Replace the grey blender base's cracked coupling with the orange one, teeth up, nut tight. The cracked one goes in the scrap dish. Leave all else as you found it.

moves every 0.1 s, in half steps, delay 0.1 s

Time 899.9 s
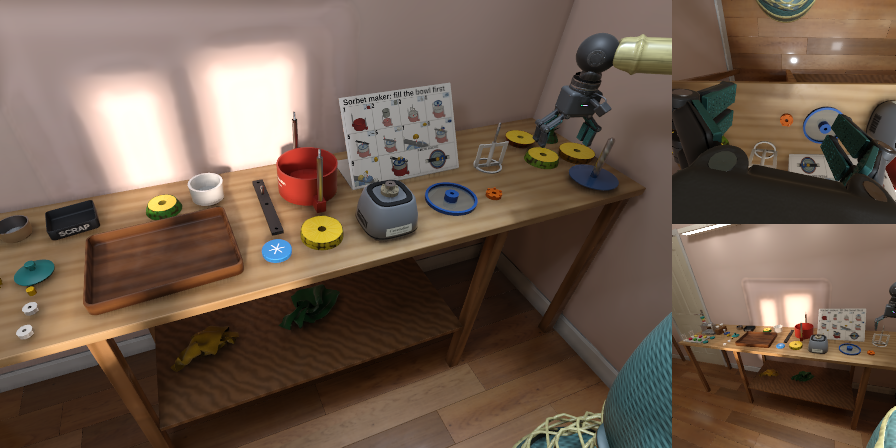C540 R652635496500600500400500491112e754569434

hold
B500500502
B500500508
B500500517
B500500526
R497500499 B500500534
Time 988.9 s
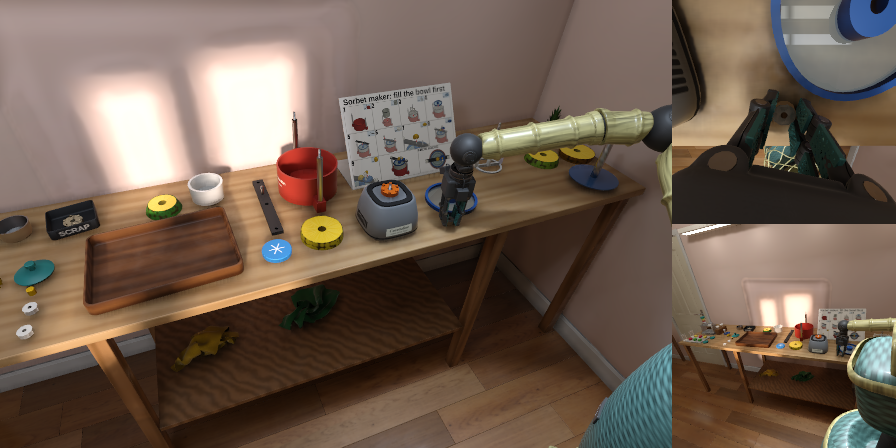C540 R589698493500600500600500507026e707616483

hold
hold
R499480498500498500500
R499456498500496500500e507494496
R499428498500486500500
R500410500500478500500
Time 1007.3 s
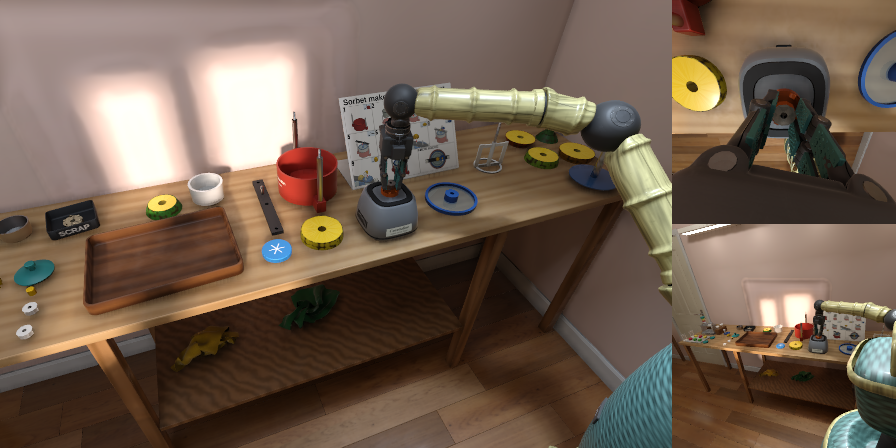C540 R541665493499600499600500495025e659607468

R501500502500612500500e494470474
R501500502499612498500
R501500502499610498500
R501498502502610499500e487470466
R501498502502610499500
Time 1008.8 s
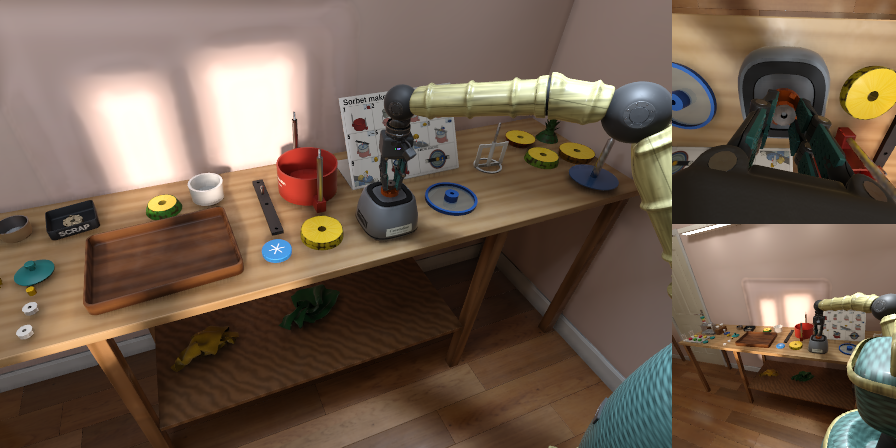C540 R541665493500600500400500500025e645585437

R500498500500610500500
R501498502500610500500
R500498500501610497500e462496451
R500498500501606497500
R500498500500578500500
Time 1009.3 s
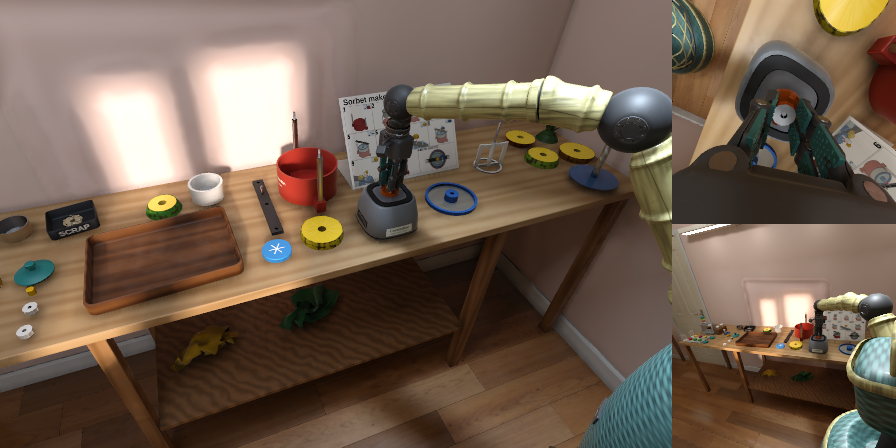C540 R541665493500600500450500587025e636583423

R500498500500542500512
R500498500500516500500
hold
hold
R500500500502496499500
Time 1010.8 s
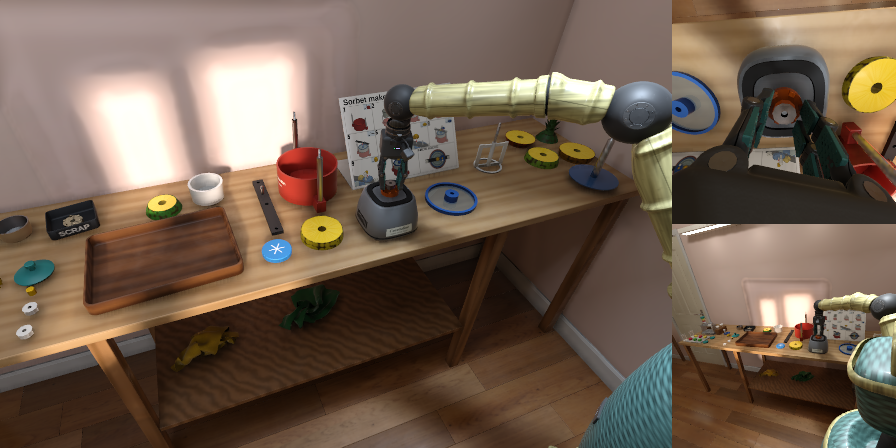C540 R541665493500600501401500488038e646586438

R501500502500390500500
R499500498502390499500e524526549
R499500498502390499500
R500500500500390500500
R500500500500390500500
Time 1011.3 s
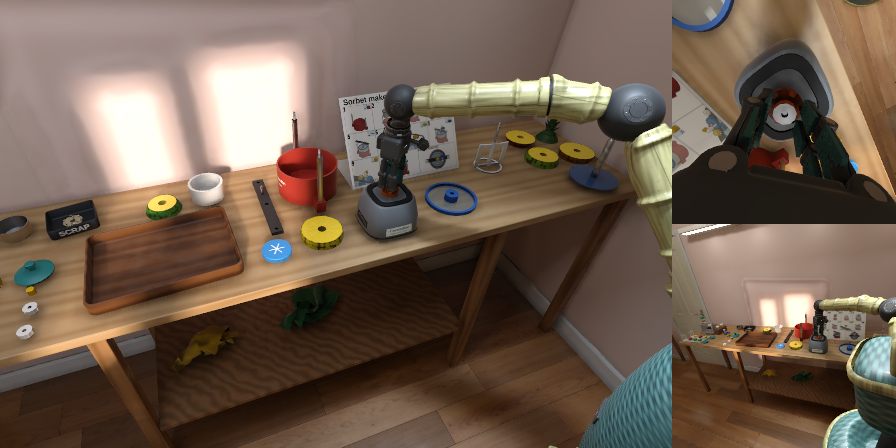C540 R541665493499600501461501408038e654592451

R500500500500390500500e516534542
R502500499500388500500
R500500500500390500500
R499500498500390500500e509534534
R499500498500390500500
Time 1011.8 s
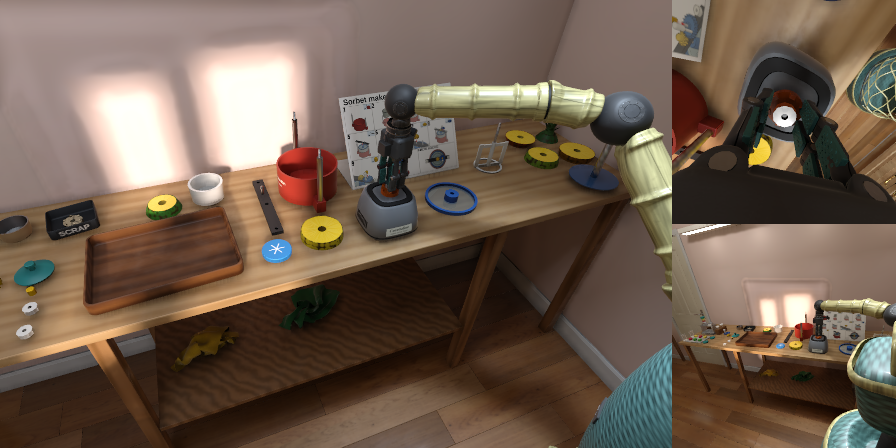C540 R541665493499600500560500420038e658601462

R502502499502390499500
R502500499502392499500e505530527
R499500498500394500500
R498502501500396500500
R500500500500424500500
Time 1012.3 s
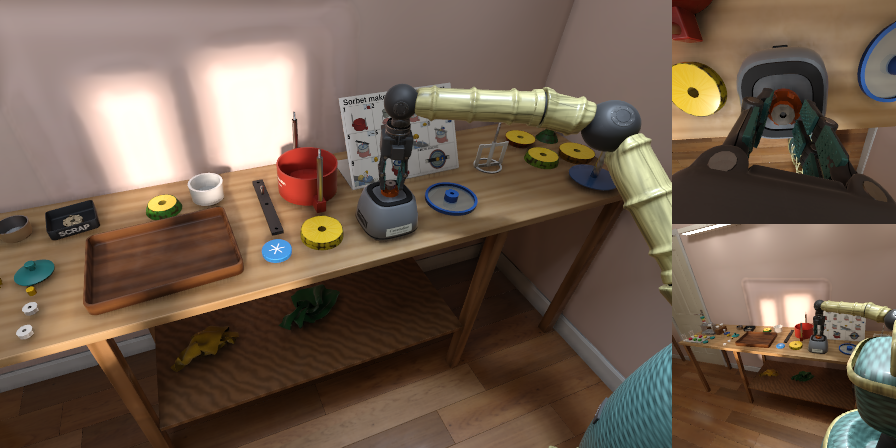C540 R541665493500600500600500510038e659609469

R501498497500466500500
hold
R499500498500500500478
hold
hold
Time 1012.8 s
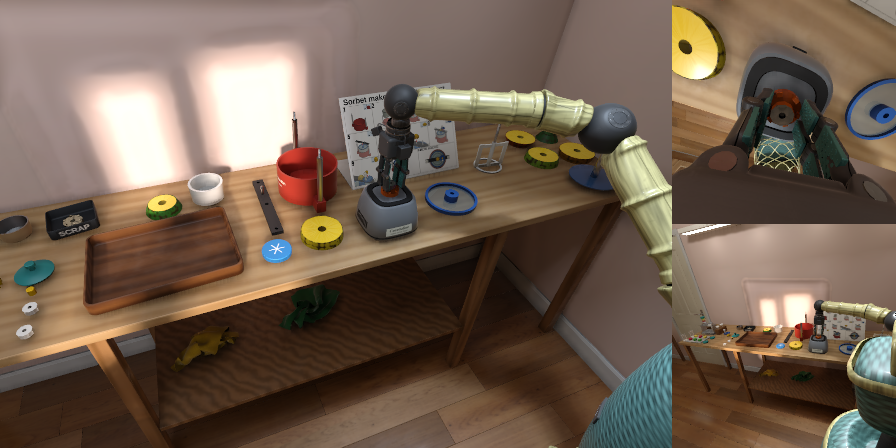C540 R541665493500600499590500543034e660611471

hold
hold
hold
R501500502499546498500e499494494
R501500502499592498500
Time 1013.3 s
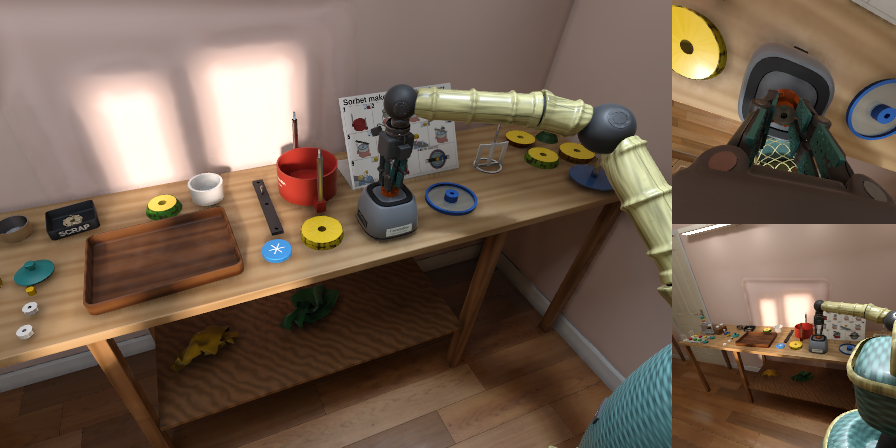C540 R541665493500600499592501540025e659611471

R501500502500608500500e497474479
R501500502502610499500
R501500502502612499500e496470474
R501500502500612500500
R501500502500612500500
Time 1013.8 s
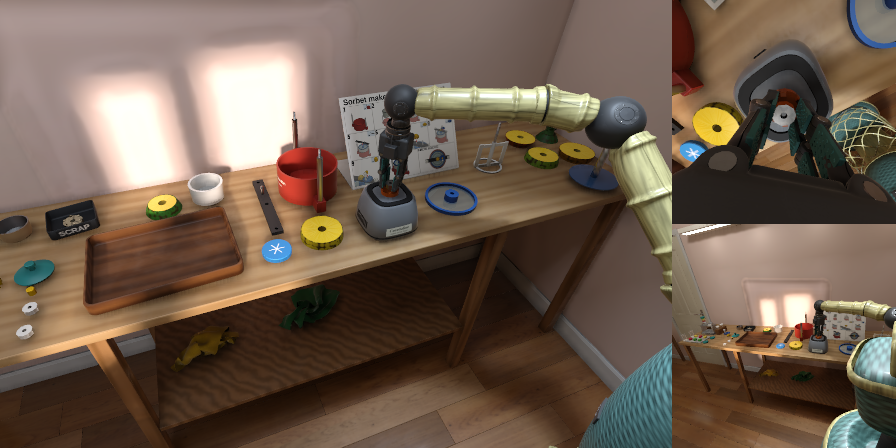C540 R541665493499600499582500443025e659605466

R501500502501610497500
R501500502501610497500e486470464
R501498502500610500500
R501498502500610500500
R501498502499610498500e480472458
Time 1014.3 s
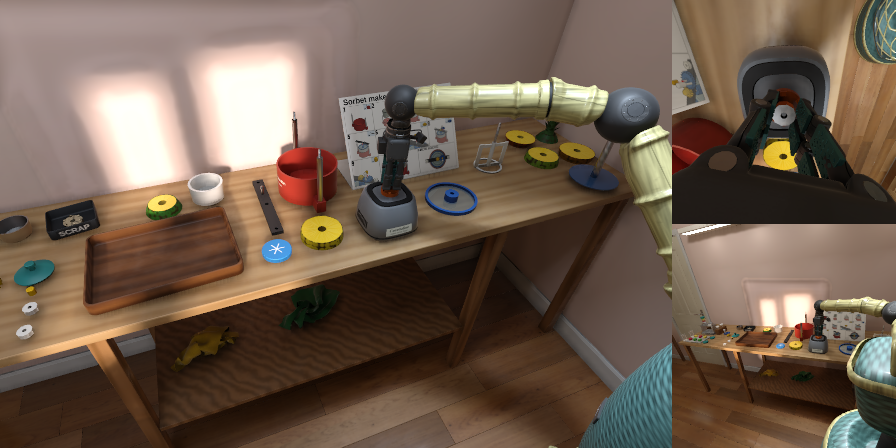C540 R541665493499600500493500400025e656596457

R498498501499610498500
R499498503500610500500
R501498502502610499500e475474454
R501498502502610499500
R501498502502610499500
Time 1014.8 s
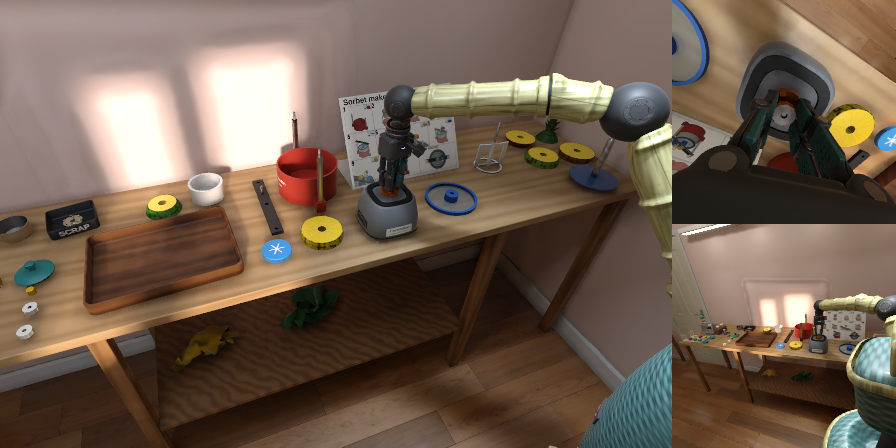C540 R541666493500600500411500455025e650589445

R501498502502610499500
R500498500500610500500e468486449
R500498500500608500500
R501498502502608499500
R500498500501610497500e461494449
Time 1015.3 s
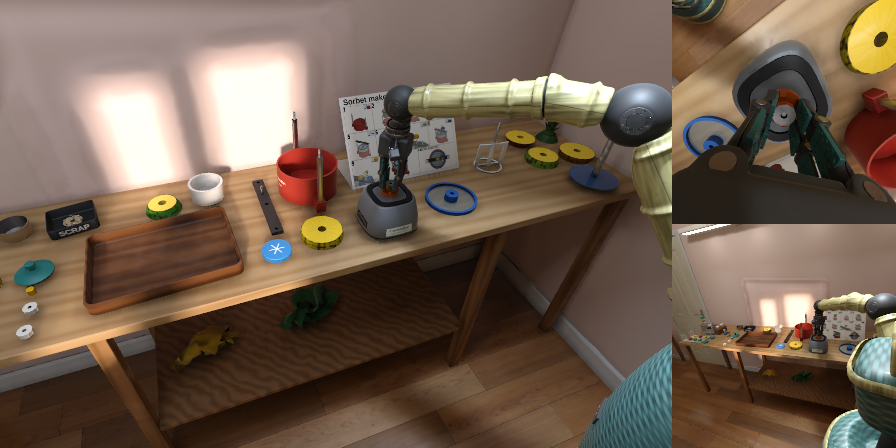C540 R541666493500600500415500553025e642584431

R500498500499610498500
R500498500500602500500
R500498500502572499500
R500498500502536499512
R500498500500514500500
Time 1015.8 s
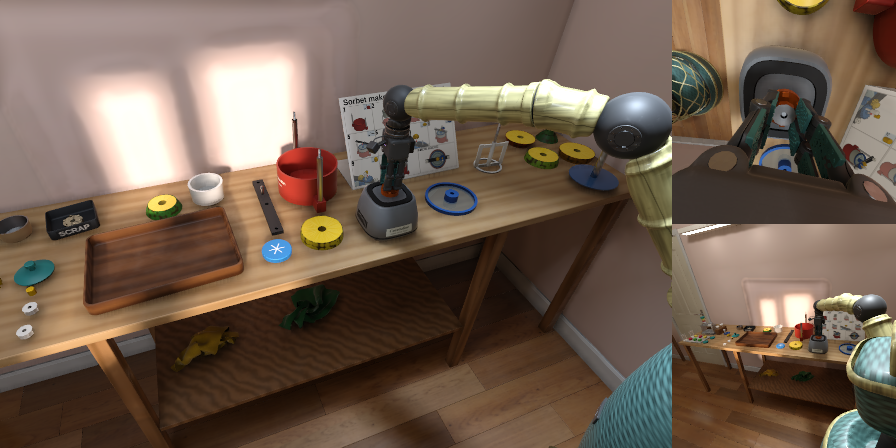C540 R541666493500600500484500599025e633583419

hold
hold
R500502500502490499500
R500500500502452499500
R500500500500412500500e533498543
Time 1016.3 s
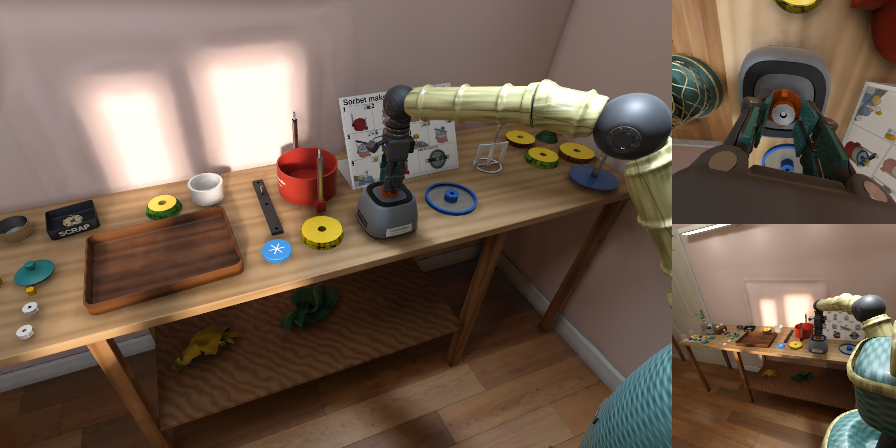C540 R541666493501600500480500598038e632583418

R503500501500394500500
R503500501500390500500e541504554
R499498498500390500500
R498498501500388500500
R500500500500390500500e534514554
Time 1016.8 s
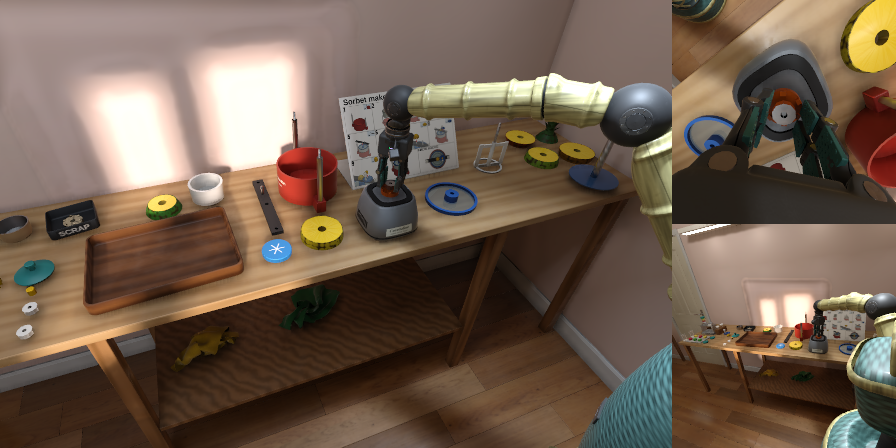C540 R541665493500600501407500536038e642584431

R500500500500390500500
R500500500500390500500
R500500500500390500500e531522552
R502500499500390500500
R502500499500388500500e525528550
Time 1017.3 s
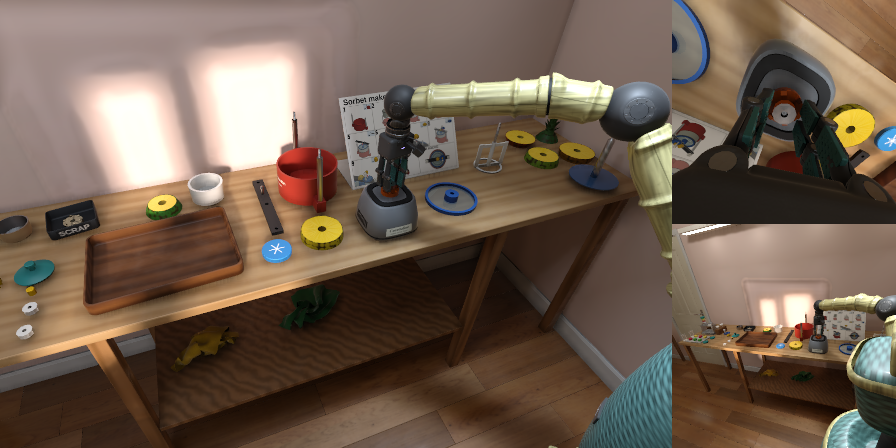C540 R541665493499600500422500437038e650589445

R499500498500390500500
R499500498502390499500
R500500500502390499500e518532543
R500500500500390500500
R501502502500390500500
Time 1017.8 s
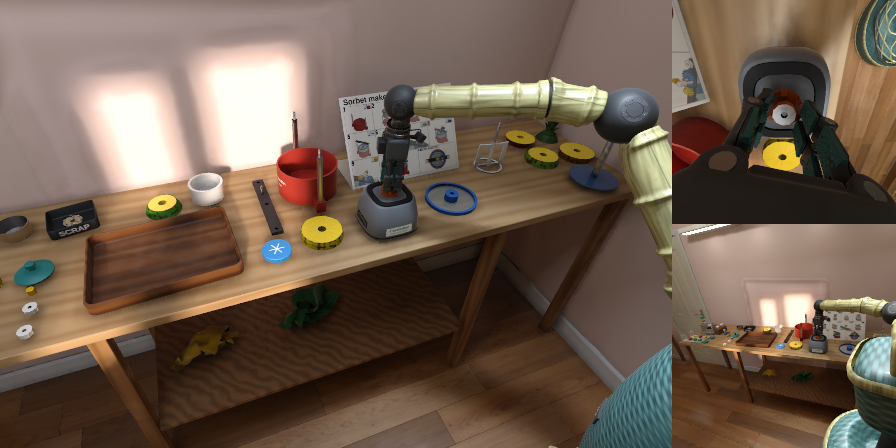C540 R541665493500600500516501401038e656596457

R499500498500390500500
R500498496500388500500e509534534
R500500500500388500500
R501502502500392500500
R499500498500394500500e504532526
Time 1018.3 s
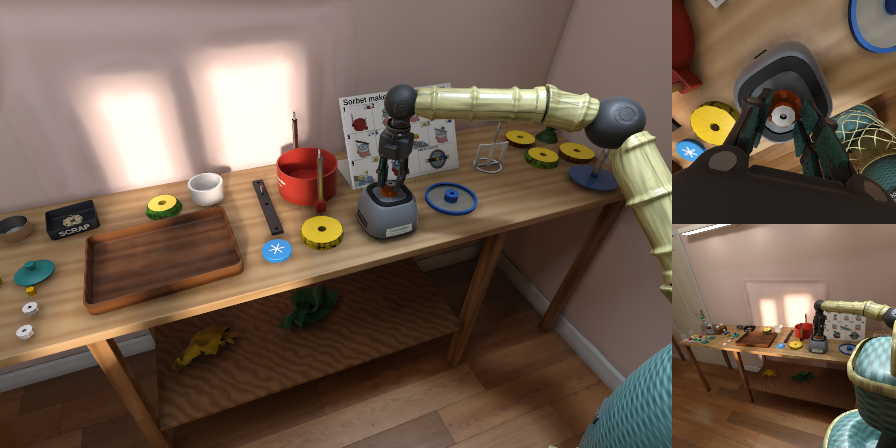C540 R541666493499600499593500464038e659605466

R499500498500394500500
R501502502500398500500
R500500500500432500500
R500498496500472500500
Re500506504
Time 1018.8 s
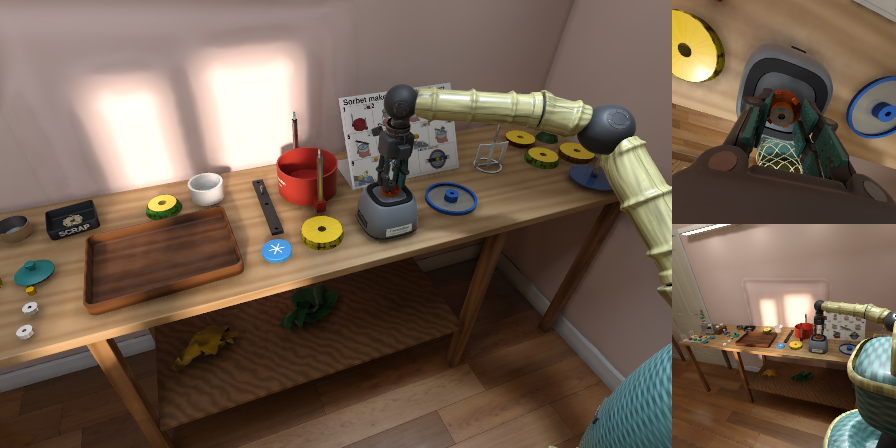C540 R541665493500600499590500543038e659612471

R500500500500500500478
hold
hold
hold
R503498501502504499500
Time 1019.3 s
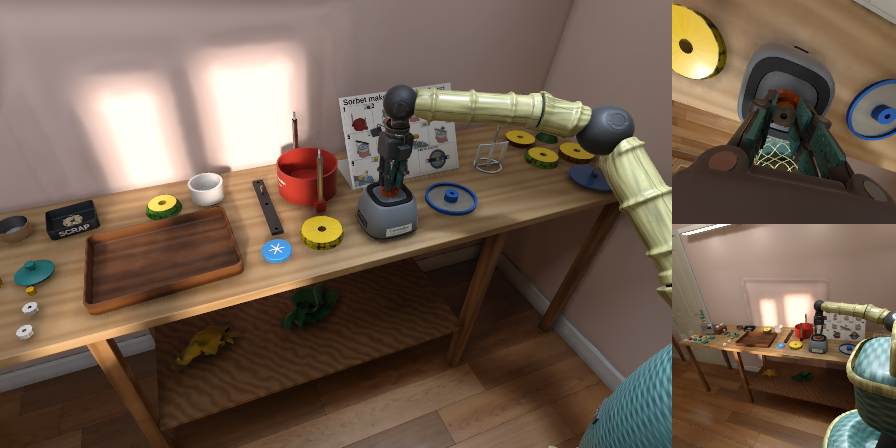C540 R541666493500600499590501544026e659613472

R503498501502538499500
R501498502500580500500
R501498502500602500500e496474481
R501498502500608500500
R501498502500610500500
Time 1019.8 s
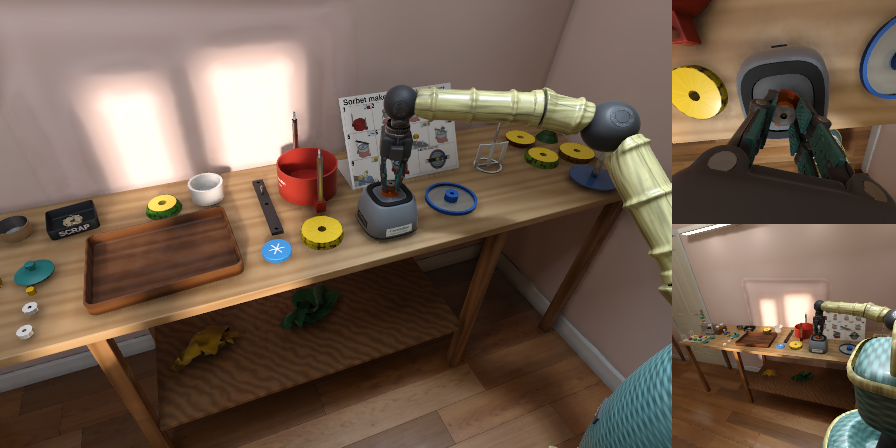C540 R541666493500600499599500486025e659609469

R501498502500610500500e494470474
R501498502500608500500
R501498502500608500500
R501498502501610497500e487470466
R500498500499610498500
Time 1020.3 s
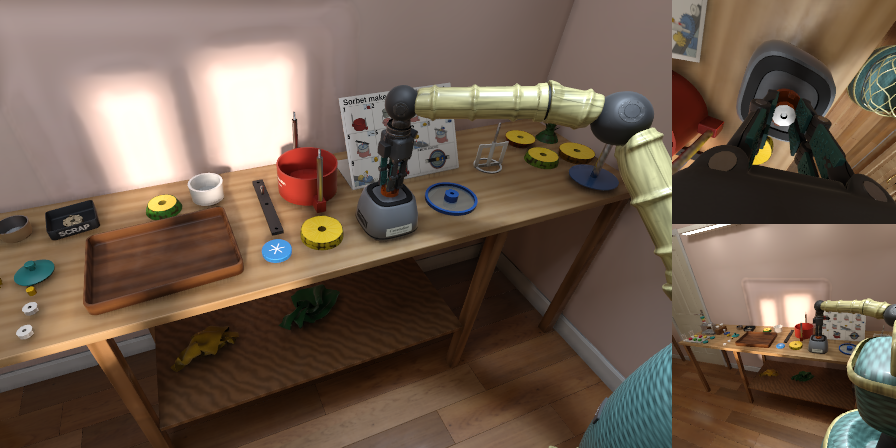C540 R541666493499600500540500408025e658600461

R501498502500608500500
R501498502500608500500
R499498503499608498500e480474458
R499498503499608498500
R499498503500608500500
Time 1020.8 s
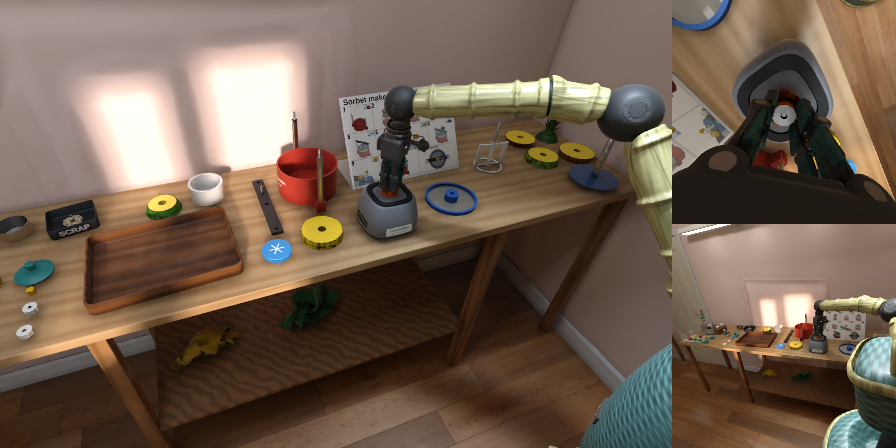C540 R541666493499600500444499417025e653592451

R501498502502610499500e477474453
R501498502502608499500
R501498502502608499500
R500498500502608499500
R500498500502608499500e467486448
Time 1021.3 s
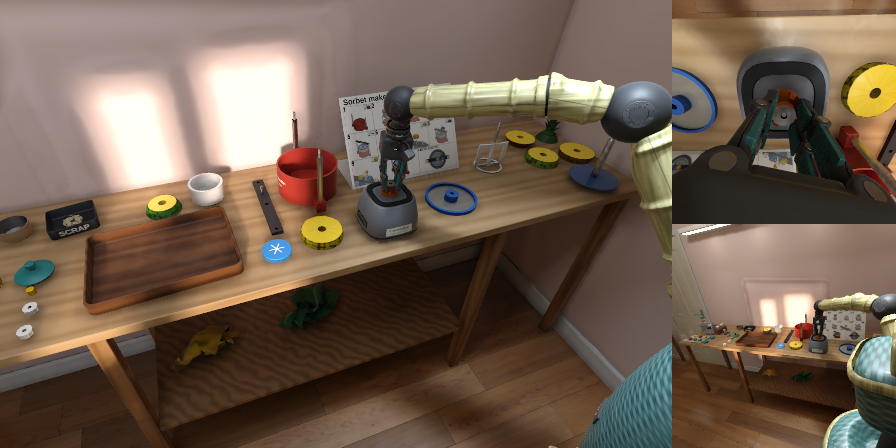C540 R541666493500600500400500505025e647586439

R501498502502608499500
R501498502500606500500
R500498500500592500500
R500498500501576497500
R500498500501560497500e479500476
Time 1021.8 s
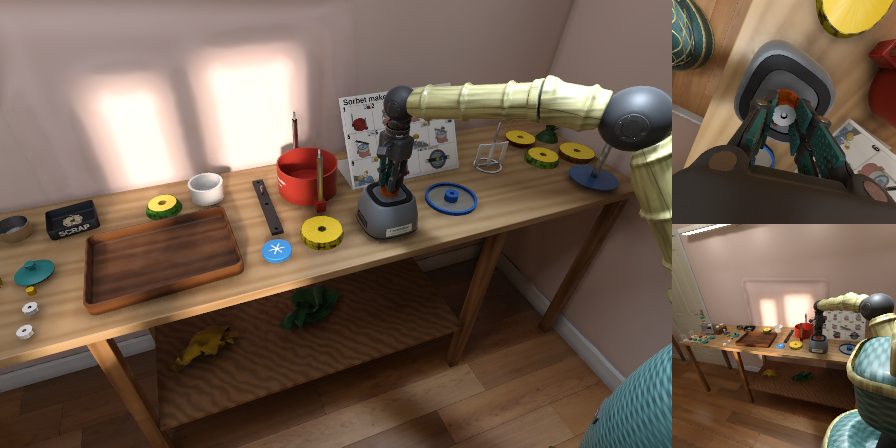C540 R541666493500600500444500583025e638583425

R500498500502544499500
R501498502500524500500
R500498500500510500500
hold
hold
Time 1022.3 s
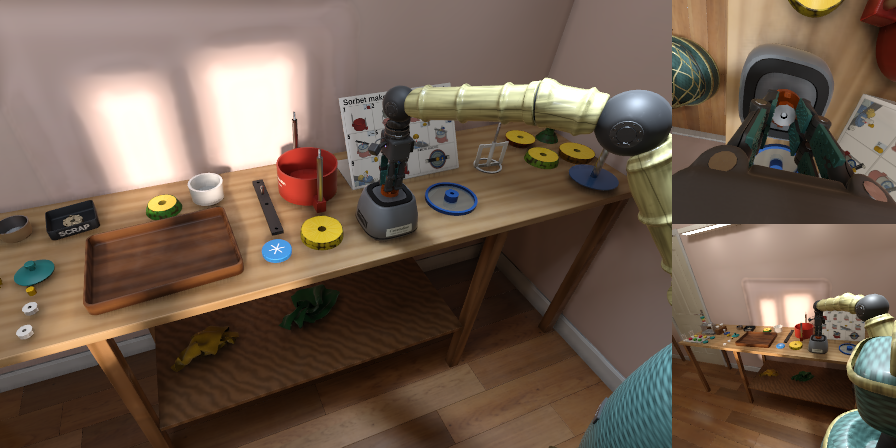C540 R541666493501600500470500595025e634583421

R500498500500522500500
R500498500500542500500
R500498500500534500500
R500498500500516500500
hold
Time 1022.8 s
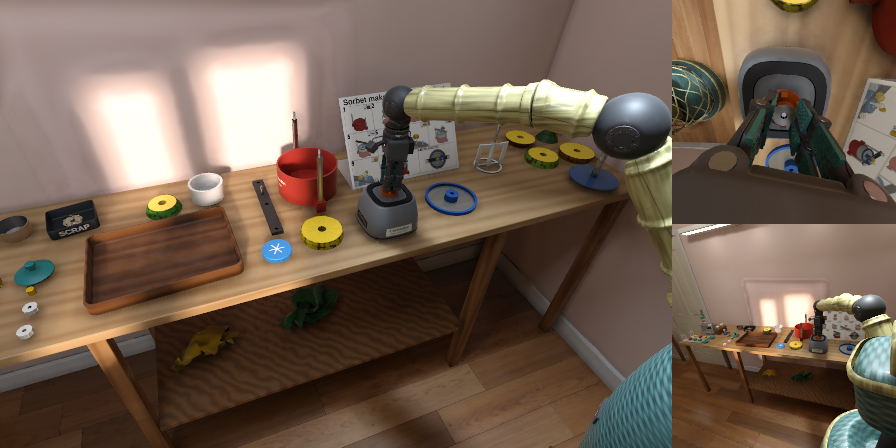C540 R541666493501600500490501599026e632583419

hold
R500498500500530500500
R500498500500554500500
R500498500502544499500
R500498500502520499500
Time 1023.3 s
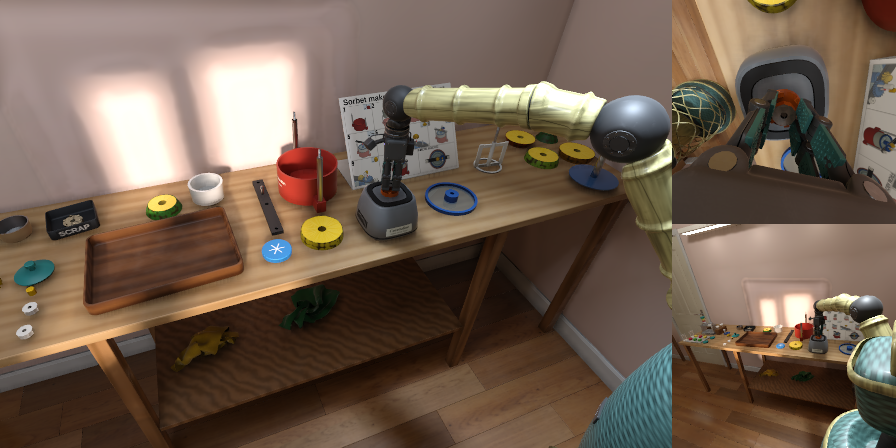C540 R541666493501600499512501599027e630584416

hold
hold
R500498500500502500518
hold
hold
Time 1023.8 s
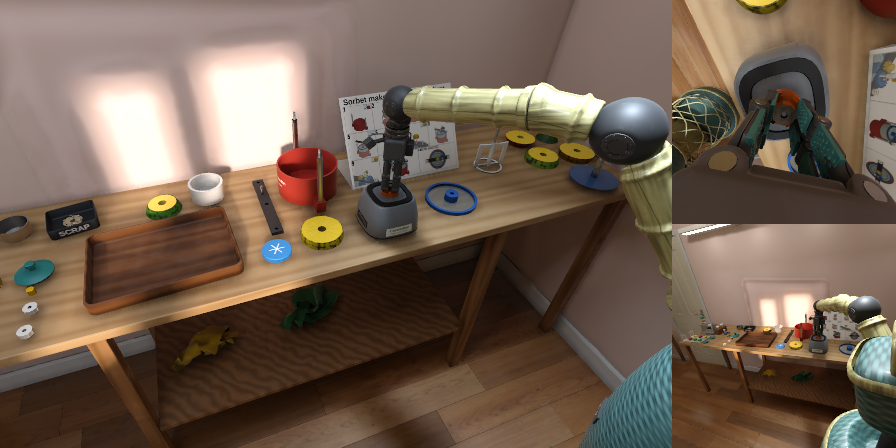C540 R541666493501600499518500598031e629584415

hold
R499490498
R500474500
R500452500500500500512
R502434499
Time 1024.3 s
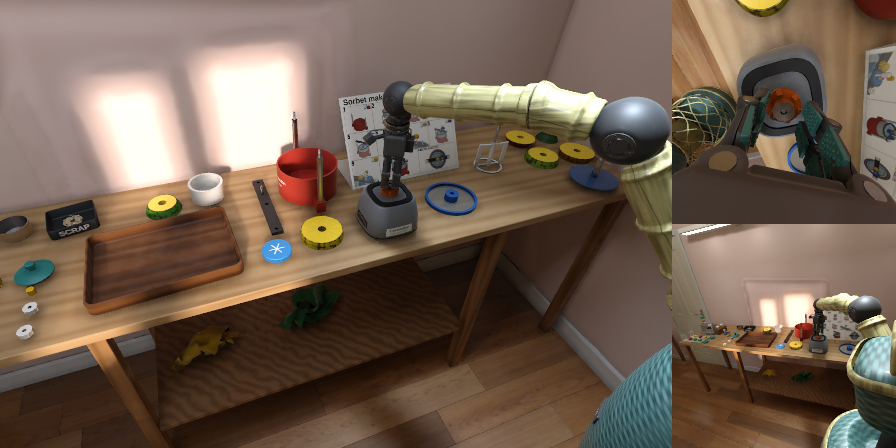C540 R541662493501600499518500598045e629584414

R501420497500500500528e514490501
R499412498
R500422500500500500535
R500444500
R499468498
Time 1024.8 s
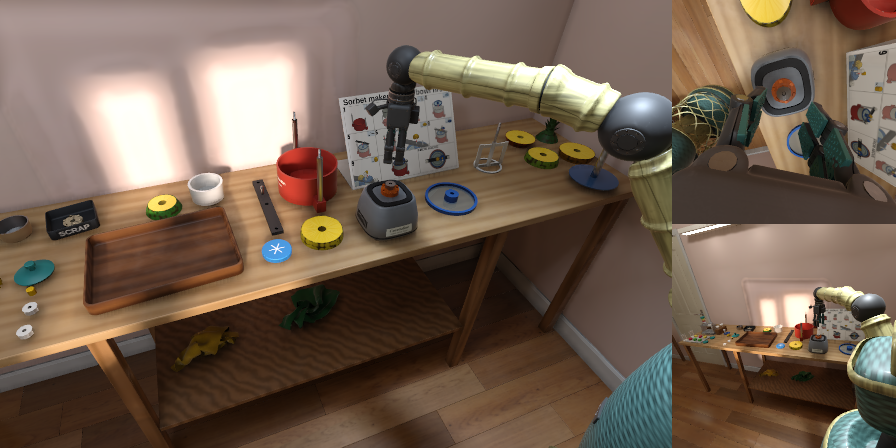C540 R541641493501600500518500598065e632582414

R500486500
hold
hold
hold
hold
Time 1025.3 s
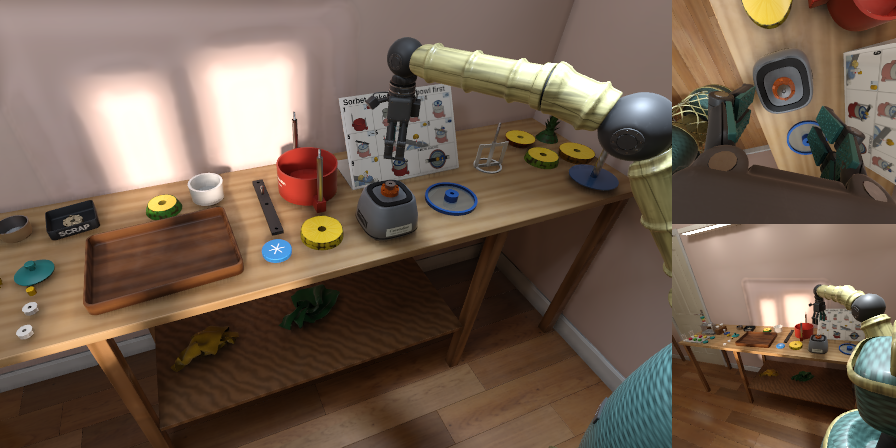C540 R541638493501600500518500598080e632582414

hold
hold
hold
hold
hold
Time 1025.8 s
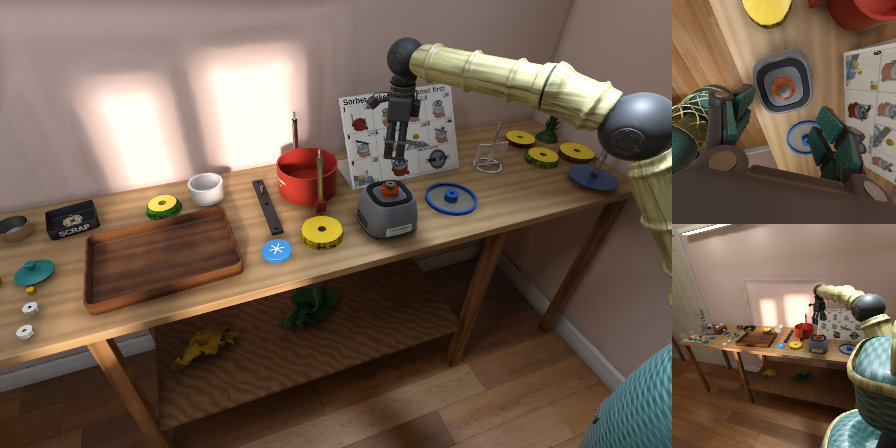C540 R541638493501600500518500598080e632582414

done
